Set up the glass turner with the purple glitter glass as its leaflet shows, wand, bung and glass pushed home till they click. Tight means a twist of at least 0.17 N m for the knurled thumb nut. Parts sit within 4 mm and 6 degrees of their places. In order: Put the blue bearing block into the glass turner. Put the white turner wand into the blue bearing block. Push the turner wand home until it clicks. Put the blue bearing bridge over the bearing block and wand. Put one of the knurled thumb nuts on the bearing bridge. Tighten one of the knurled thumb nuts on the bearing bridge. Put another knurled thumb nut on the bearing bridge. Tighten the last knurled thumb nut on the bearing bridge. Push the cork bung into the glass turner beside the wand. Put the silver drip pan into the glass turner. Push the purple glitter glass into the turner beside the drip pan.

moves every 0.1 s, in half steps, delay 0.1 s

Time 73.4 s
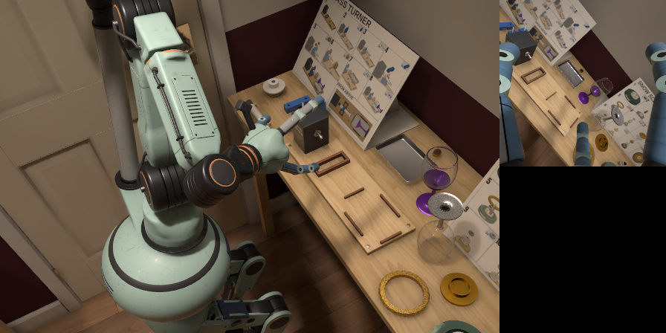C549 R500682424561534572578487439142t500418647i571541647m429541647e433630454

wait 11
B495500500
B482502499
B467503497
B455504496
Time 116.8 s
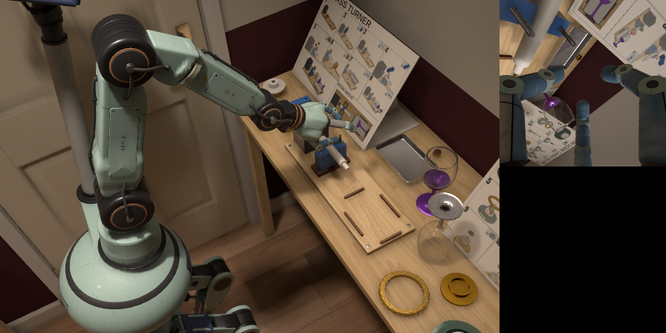C549 R528730476569566529552426543046t500469646i526516646m473516646e426631433

R493478602479466517500t500499501i502500501m499500501
R487492606479462517500
R478504615476454518500
R469518620473446521500i501501500
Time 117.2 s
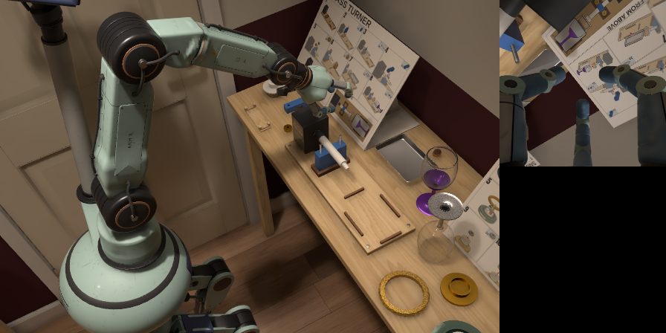C549 R526727502548581534543445571047t500468647i527515647m472516647e432634439

R460530620470440522500
R456542612470438522500
R450554605469434521500
R449562593465434519500
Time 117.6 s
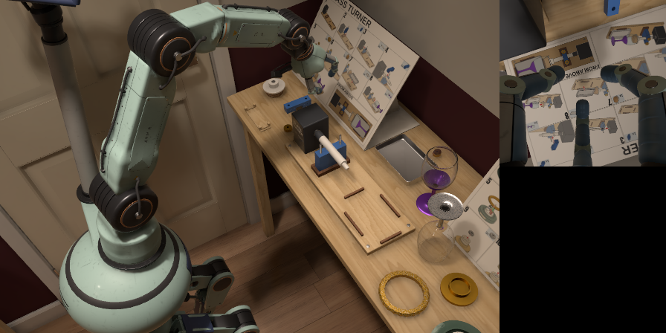C549 R516735527519594528510470595048t500468647i528516647m472516647e444645455

R451566579464438517500
R455564565466444513500
R466554546470454508500
R476544529476466504500
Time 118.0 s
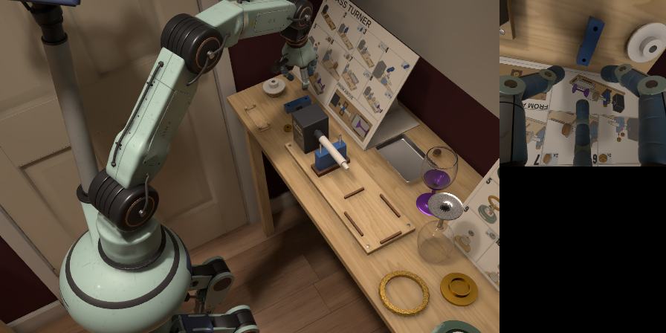C549 R506749541501600506471495595048t500468647i528516647m472516647e451662473

R487540514488482503500
R496534505496494500500
R500518500
hold
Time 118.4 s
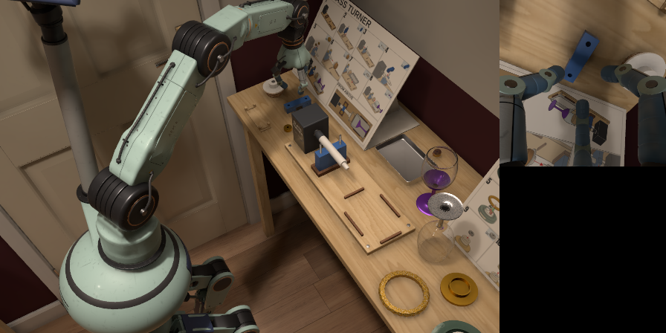C549 R504755542500600500463500593048t500468647i528516647m472516647e452668478

R500500500
hold
R500504500
R499516497502500501500
R499530497
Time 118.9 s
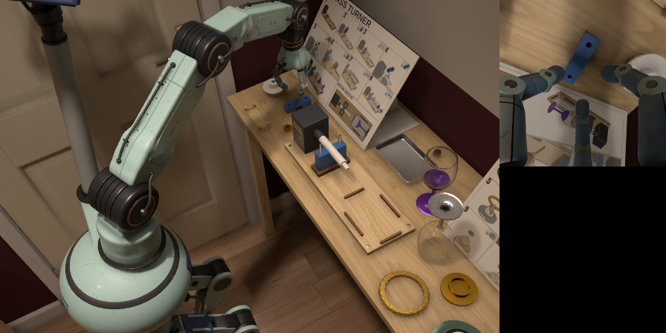C549 R504756542500600500463500593048t500468647i528516647m472516647e452668478

R499542497501502503500
R499548497501502503500
R500542500502500501500
R500530500
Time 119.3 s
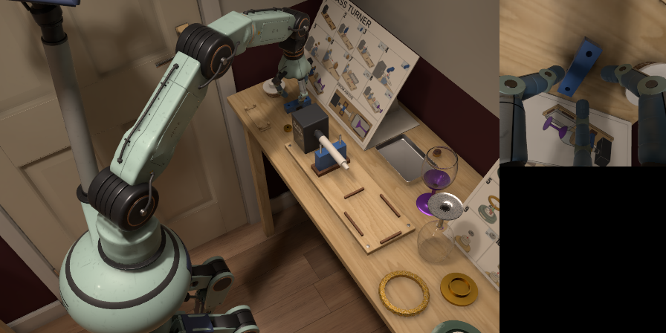C549 R504765542499600501463498593048t500468647i528516647m472516647e454671479

R500520500
R500512500
hold
hold
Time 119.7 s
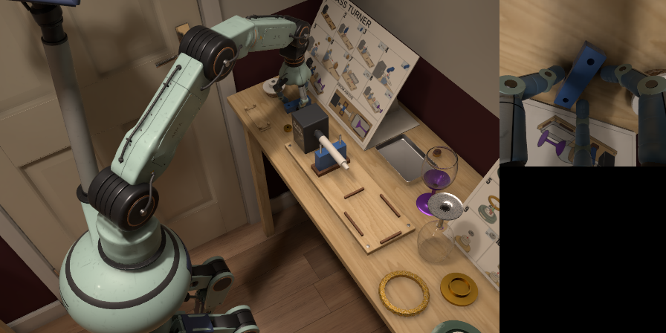C549 R504769542499600501463498593048t500468647i528516647m472516647e454672480

Rt500505500i496498500m505498500
hold
Rt500505500i496498500m505498500
Rt500506500i496497500m504497500
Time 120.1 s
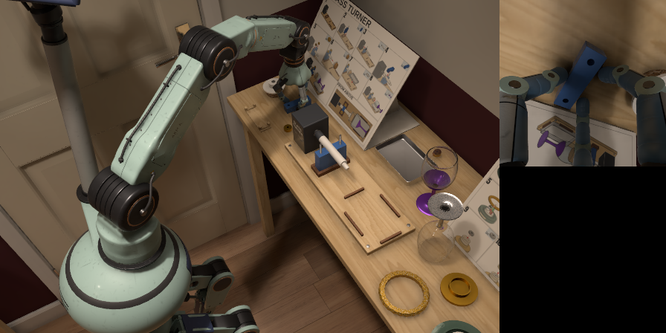C549 R504769542499600501463498593039t500473647i524514647m477514647e454672480

Rt500505500i496497500m504497500
Rt500506500i496497500m504497500
Rt500500499i495497500m501499500
Ri495497499
Rt500507497i494496497m507495497
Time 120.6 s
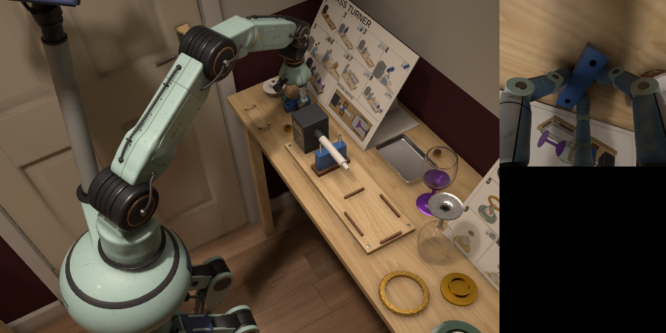C549 R504769542499600501463498593033t500475647i521512647m479513647e454672480

Rt500515495i490493494m514491493
Rt500520493i484490491m519488490
Rt500519492i485488491
Ri490489494m511487493
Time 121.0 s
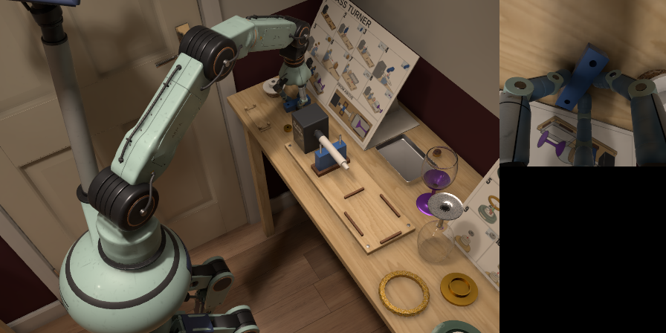C549 R504769542499600501463498593020t500477647i511511643m490512643e454672480

Rt500517493i491490494m509489494
Ri494490495m505490495
hold
hold
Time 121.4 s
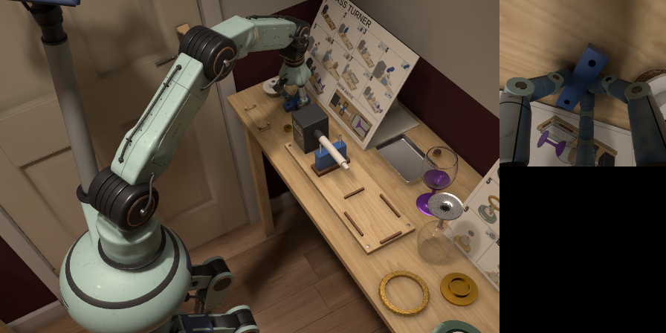C549 R504769542499600502463498593017t500477647i509511642m493511642e454672480

R500480500
R502460496t500518492i496490496m504489496
R506440487501500498500
R514426474500498496500
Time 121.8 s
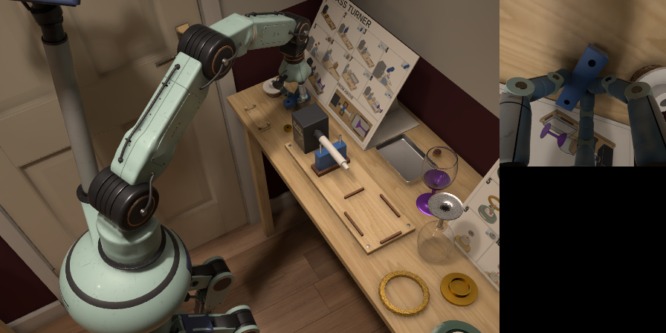C549 R504763541499600502463498593017t500476647i509510642m493511642e453668477

R520412452499498493500
R522408433497498492500
R523408420497496492500
R522414413495496491500i497489496m503488496
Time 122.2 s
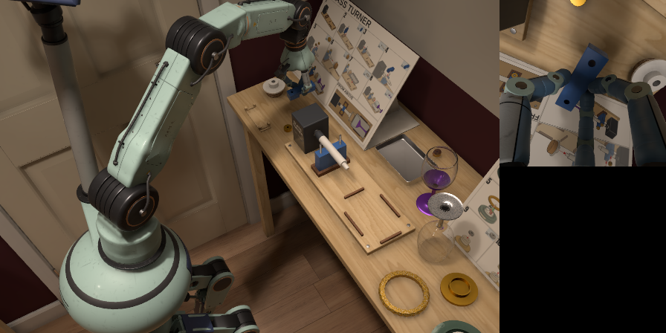C549 R509742527505600501461501592017t500476647i509510642m492511642e449655466

R520428404493498492500
R522444394491498496500
R526468385487498499500
R529494384486498502500
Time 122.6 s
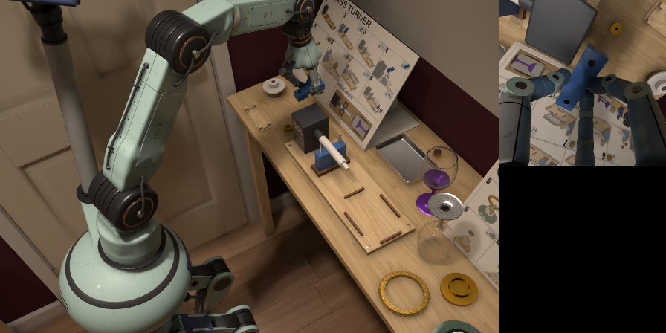C549 R514730504509599495460508591017t500476647i509510642m492510642e444644454

R532516387485500504500
R532528396487502505500t500519491i498488497m503487496
R528520414491502505500
R521506430495502502500
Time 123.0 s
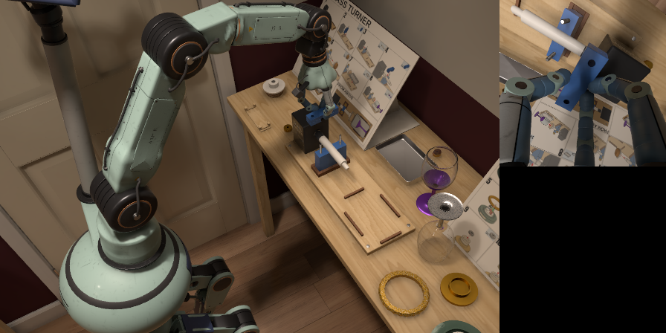C549 R520733482506599488460514590017t500476647i509510643m492510642e446643447

R511512457
R505522485m502488496
R501518498
hold
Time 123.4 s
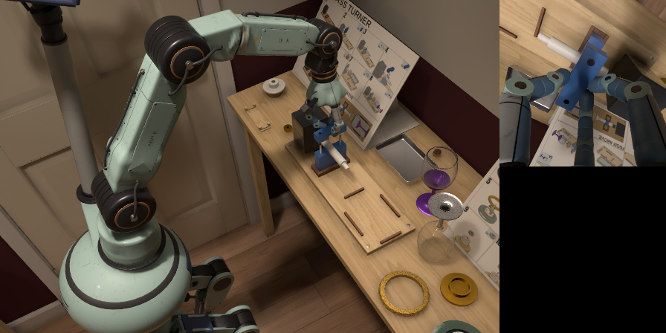C549 R521737476506599486460515591017t500476647i509510643m492510642e447643446

Rm501487497
hold
hold
R502506501
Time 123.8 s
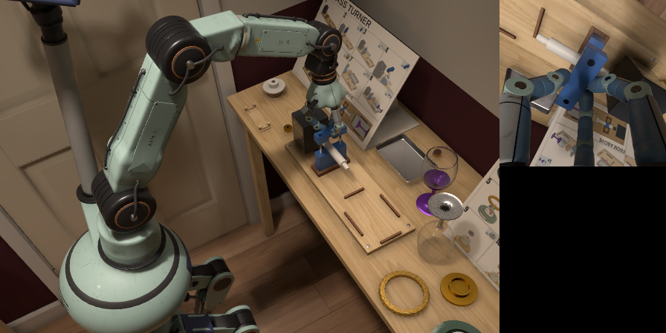C549 R521737476506599486460515591017t500476647i509509643m492510643e447643446

R502510501t500520490i499489497
R502512501501502503500
R500512500
R501512498
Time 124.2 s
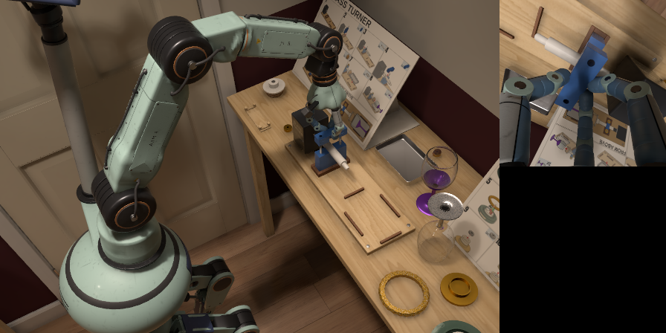C549 R521739476505599487461514591017t500476647i509509643m492510643e448644447

R500510500
R500510500
R500510500i500488497m501487496
R500510500
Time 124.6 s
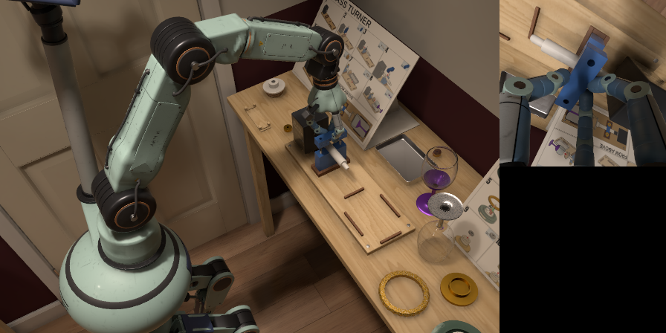C549 R521741476504599487461514591017t500476647i509509643m492510643e449645447

R500510500
R500510500
R500510500m500487497
R500510500
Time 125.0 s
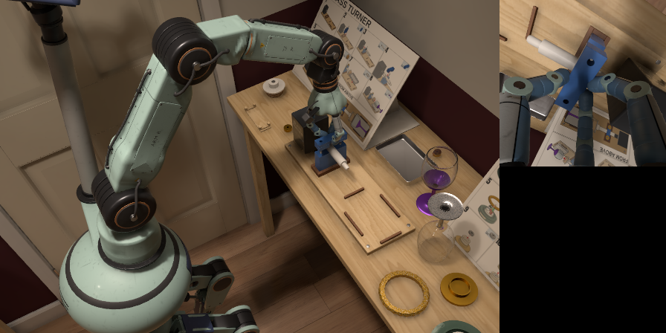C549 R522744476504599487461514591017t500475647i510509643m492509643e450646447

R500510500
R500510500t500521490i501489498m499487497
R500510500
R500510500
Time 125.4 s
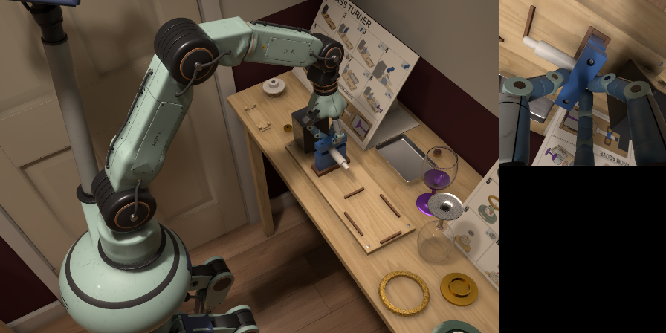C549 R522746476504599487461514591017t500475647i510509643m492509643e450646448

R498510499
R500510500
R500506500
hold
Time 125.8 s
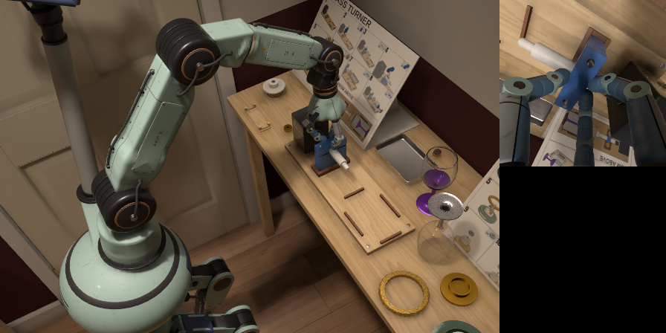C549 R521748476504599486461514591018t500475647i510509643m492509643e451647448

hold
Rt500516493i499495498m501494498
Rt500506498i500497499m500497499
Rt500499500i501500500m499500500
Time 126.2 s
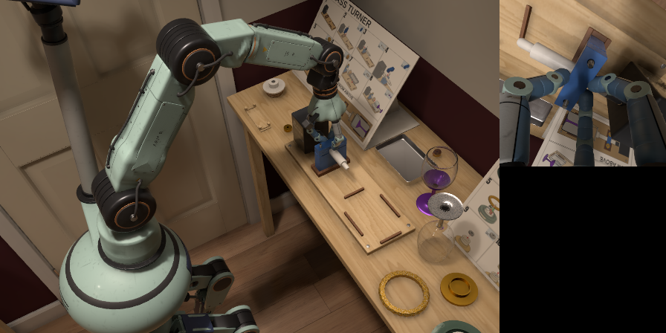C549 R521748476504599487461514591018t500475647i509510643m492510643e451647448

Rt500496500i503501500m497501500
Rt500495500i505502501m495502501
Rt500492499i516506502m483506502
Rt500494499i515505503m483505503
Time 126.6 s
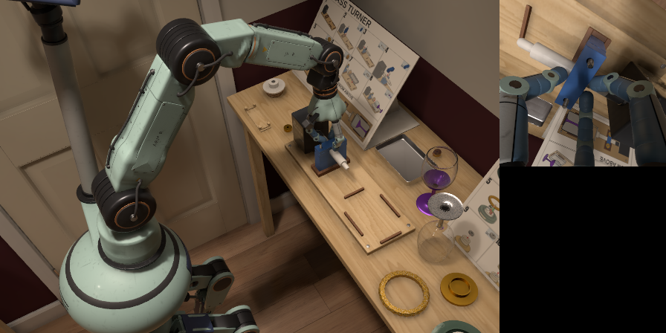C549 R521748476504599487461514591036t500467647i519513644m482514644e451647448

Rt500499500
Rt500502500
Rm498500501
Ri502500501m499500501
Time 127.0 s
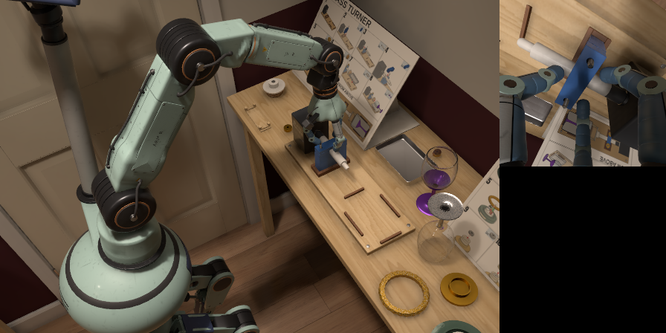C549 R521748476505599487461514591048t500468647i527516647m473516646e451647448

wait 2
R498482505
R494464513
R492448523502504496500
R487438534505508494500
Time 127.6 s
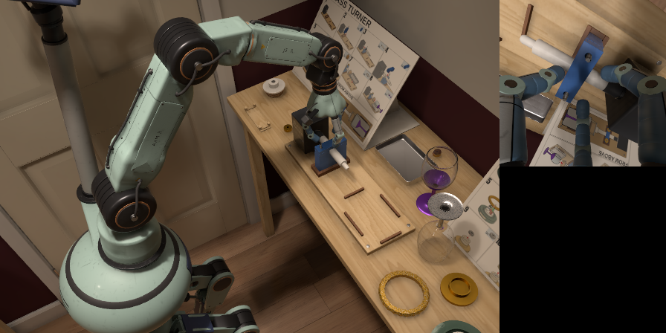C549 R521743478505599487461514591048t500468647i528516647m473516647e448645447

R464440556510516492500
R437452575514524489500t500505500i496498500m504497500
R417466581516528490500t500505499i494497499m505497499
R408486572518530495500t500504500i496498500m503498500
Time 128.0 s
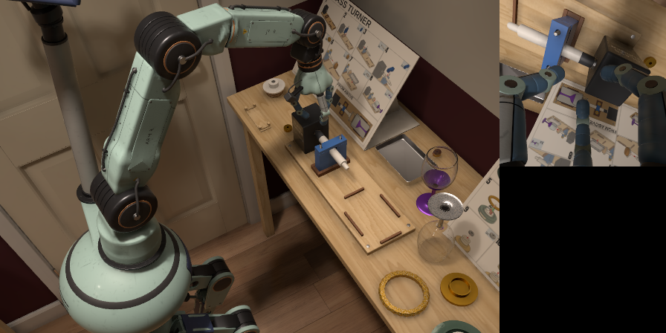C549 R508730493512599495478508597041t500472647i525514647m475514646e437638446

R412520568514530502500t500505499i493496498m506496498
R424550566509530509500t500499500i499500500m500500501
R450576565505526513500t500499500i501501500
R481586557502520514500
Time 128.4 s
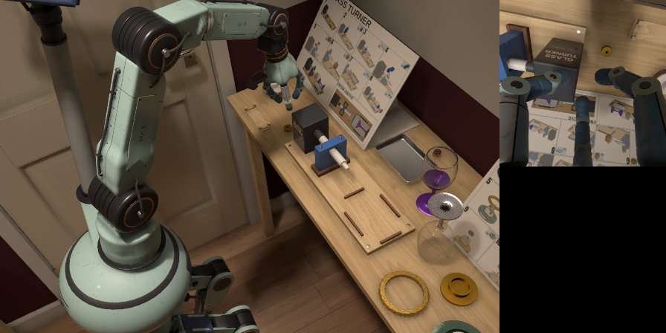C549 R493739508508600500500500600036t500473646i522513646m477513647e436639451

R506580545500514513500m499501500
R521566531499510511500
R517552516502506505500
R507540503
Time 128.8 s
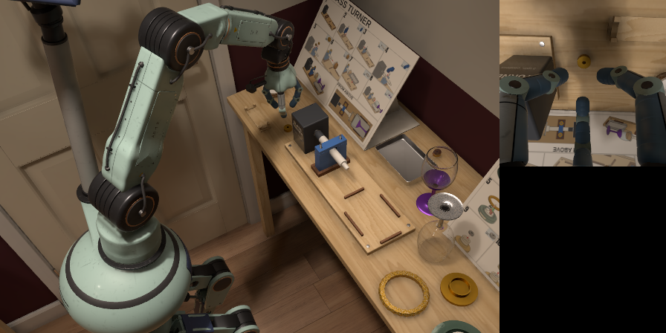C549 R495753516500600499508501600038t500473646i523514646m477514647e444648461

R501520498
hold
hold
hold
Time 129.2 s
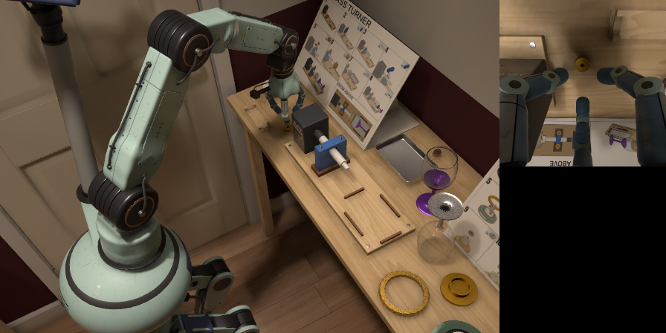C549 R495757516500600500508500600038t500473646i523514646m477514647e445649461

R500514500499500502500
R500530500
R500542500
R501546498502500501500
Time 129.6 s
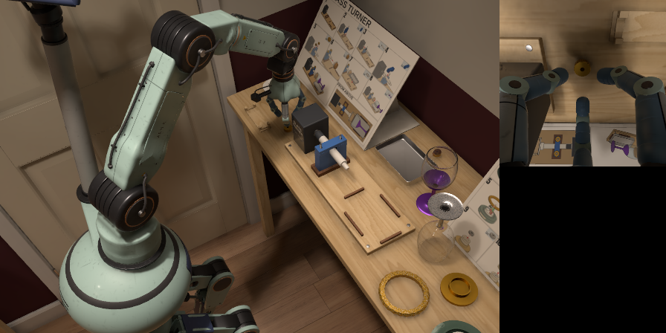C549 R495763516500600499508501600038t500473646i523514646m476514647e447651463

R499542497
R500534500
R500522500
R500512500
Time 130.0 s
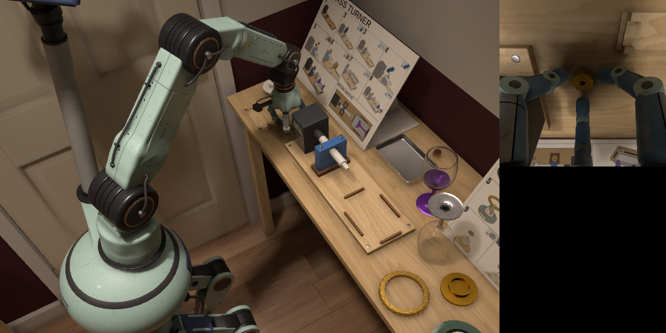C549 R495770515499600500508500600038t500473646i523514646m476514647e449654465

hold
hold
Rt500504500i497498500m504497500
hold
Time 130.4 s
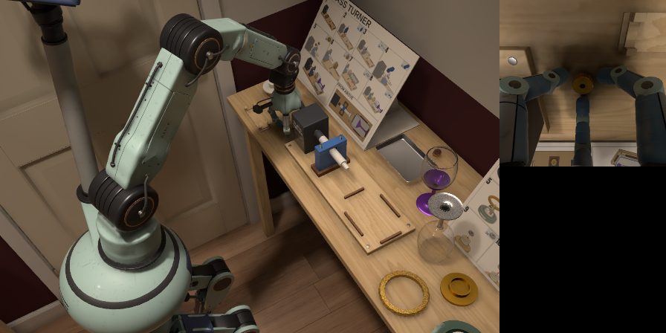C549 R495771515499600500508500600037t500473646i523513646m477513647e450655465

Rt500504500i497498500m504497500
Rt500504500i497498500m505498500
Rt500504500i497498500m505498500
Rt500504500i497498500m505498500
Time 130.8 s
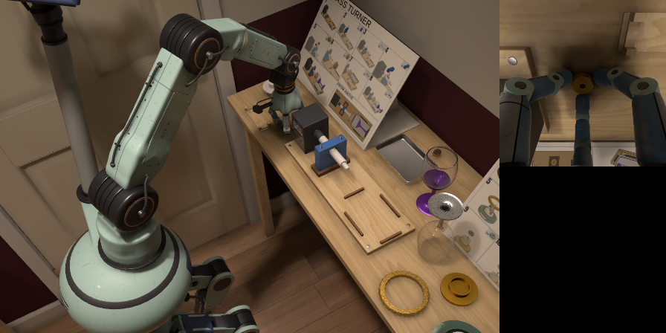C549 R495771515499600500508500600026t500479646i519511646m483510647e450655465

Rt500504500i496498500m504497500
Rt500502501m505497500
Rt500499500i499499500m500499499
Rt500503498i497498498m505497497
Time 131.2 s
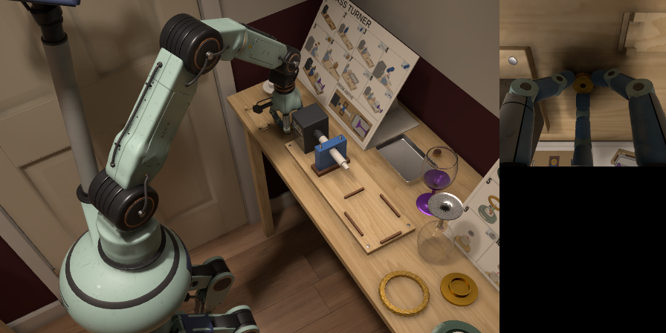C549 R495771516499600500508500600022t500480647i517510647m485509648e450655465

Rt500507496i492496496m509495495
Rt500510496i490494495m512493494
hold
Rt500508497
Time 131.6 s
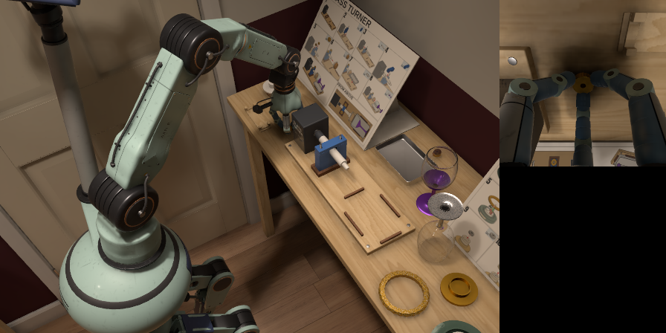C549 R495771515499600500508500600020t500482646i517509646m486509646e450655465

Rt500506497i491496496m508494495
Rt500505498i493497497m506495497
hold
R500498500
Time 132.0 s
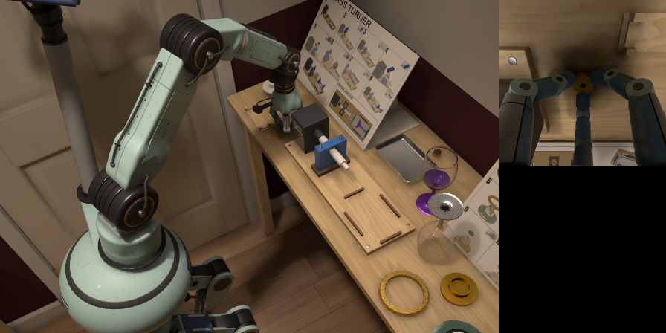C549 R495771515499600500508500600020t500481646i517509646m486509647e450655465

R500482500
R498462499500498500500
R483446488501488498500
R471434476503478497500
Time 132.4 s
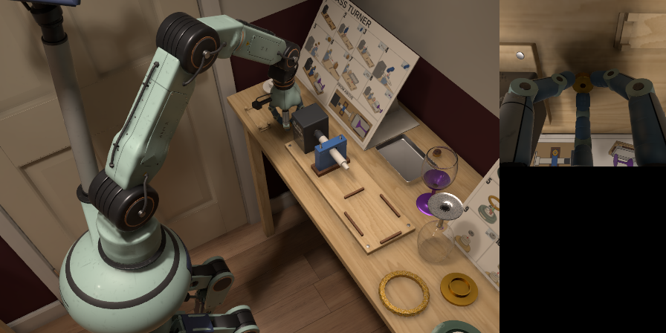C549 R493762514500600501502499600020t500481646i517509646m486509647e446650462

R468414464509472491500
R478398457511472485500t500507498i492496497m508494496
R499388453512474483500t500508497i491495496m509494495
R528392458510482483500i490495495m510493494
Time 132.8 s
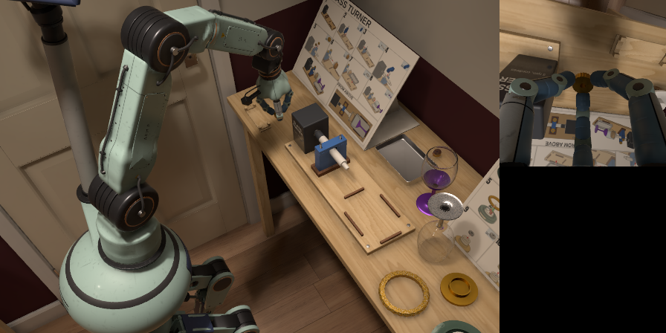C549 R491739505511599511482491598020t500482646i516509646m486509646e433636446

R562418460503494488500t500508496
R589446459498504495500m510493495
R605480453494512504500
R606510447491520511500
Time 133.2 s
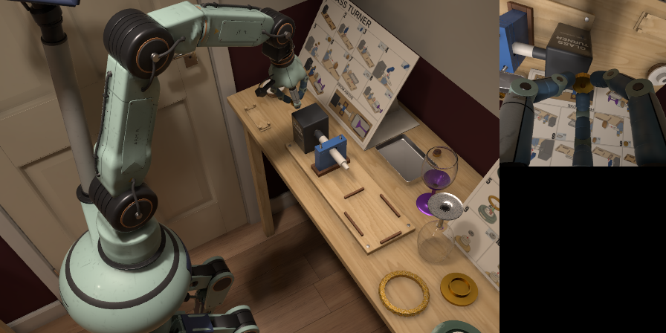C549 R507730496513599510484493598019t500482646i516509646m486508646e434636443

R600526440489526515500
R588530437491526516500
R569518435492526514500
R546506442493522510500
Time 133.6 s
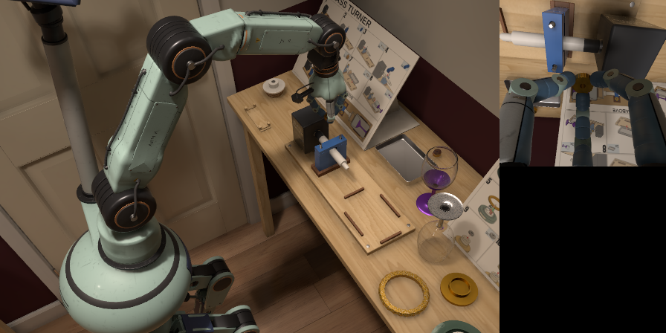C549 R527734480501600501506499600019t500482646i516509646m486508647e450645446

R523512464496514505500t500505498i494496498m507495497
R508524488
R501518498m507495496
R500506500i494496497
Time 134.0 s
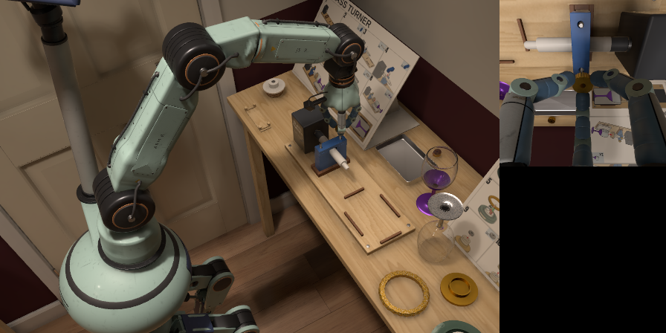C549 R529738477500600500510500600020t500481646i517509646m486508647e454648445

R500500500
hold
hold
R500504500502500501500
R501510498
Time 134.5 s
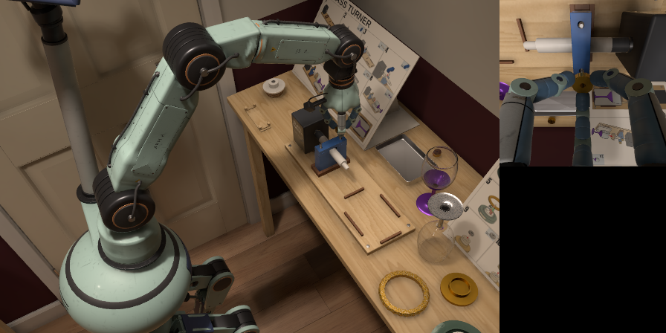C549 R529738477500600500510500600020t500481646i517509646m486508646e454648445

R501512498503500499500
R500512500
R500510500
R500510500
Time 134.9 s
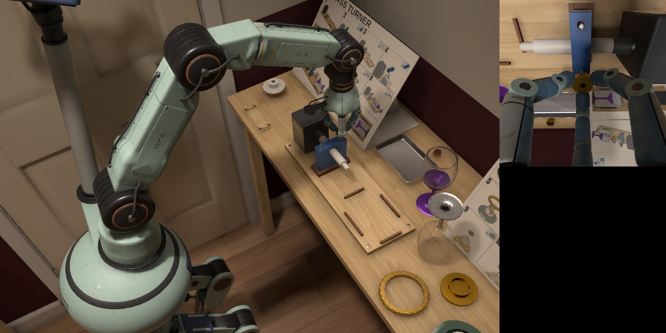C549 R529741477500600501510499600020t500481646i517509646m486508646e454648445

R500510500
R500510500
R500508500
hold
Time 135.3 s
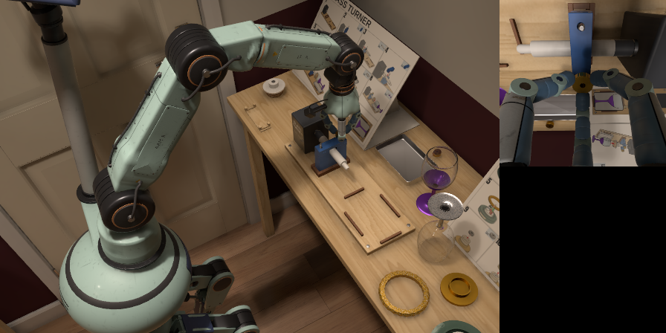C549 R529743477500600501510499600020t500481646i517509646m486508646e455649445

hold
R500500500500538500500
R500500500500578500500t500507497i491496496m507494496
R500500500499592502500t500508496i490496495m508493495
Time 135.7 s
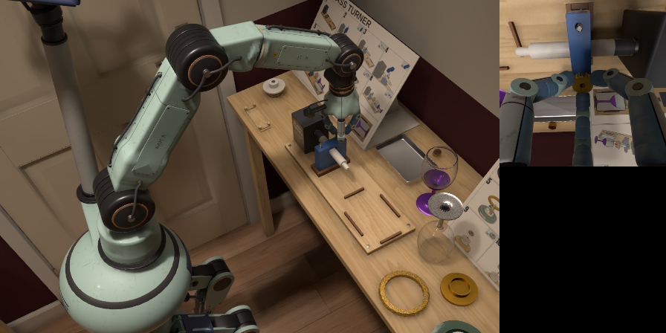C549 R529743477500600501529499596020t500481646i517508646m486509646e455648445

R500500500499590502500t500510496i489496495m510493495
R500500500500590500500i488494494m511492494
R500500500500592500500t500511495i487494493m512492493
R500500500500592500500
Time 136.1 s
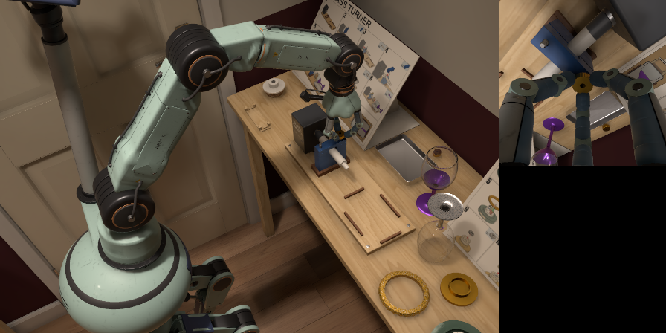C549 R529743477500600501588500548019t500482646i516509646m486508646e455649445

R502500501500592500500
R502500501500590500500i488494494
R502500501500590500500
R501500503500590500500
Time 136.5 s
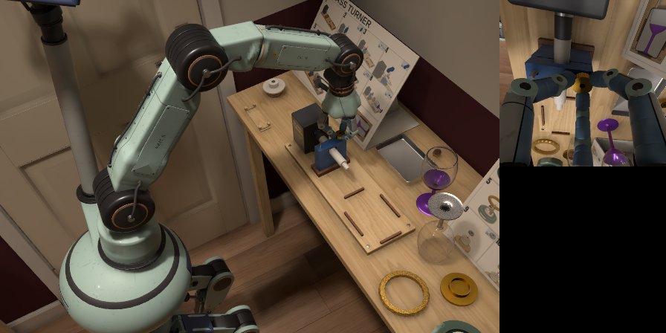C549 R529743477500600501598500481019t500482646i516508645m486508646e455649445

R501500503500586500500
R502500501500554500500
hold
hold
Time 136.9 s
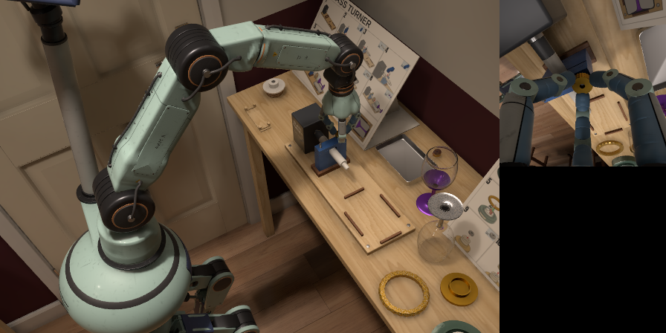C549 R529743477500600500582500443019t500482646i516508645m486508646e455649446

hold
R502500501500542500500
R502500501500584500500
R504500502500600500500
